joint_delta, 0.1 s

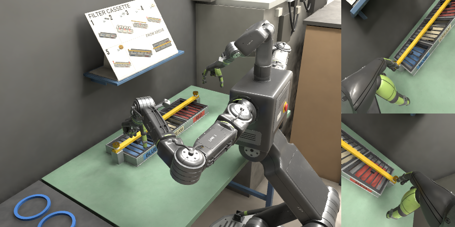R joints 99 85 -80 142 73 -84 62, 360 -297 181, 1 0 -100, 99 -10 1, 87, tips 15 -4 125, 24 98 126, 6 98 126, -10 40 66, -21 39 59. L joints 116 89 -100 123 94 -67 8, 395 333 180, 0 1 -100, -89 45 1, 87, tips 15 4 125, 24 -98 125, 6 -98 126, -10 -40 66, -21 -39 60. Torso joints 363. Base. Camera -328 1231 915, 47 -74 -48, -86 -51 -5

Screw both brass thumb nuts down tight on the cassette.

R505530512511538525442503t500499500i500501500m500502500r500500500l500500500 L507525517553452468609503t500501500i500498500m500498500r500500500l500500500 B500500500
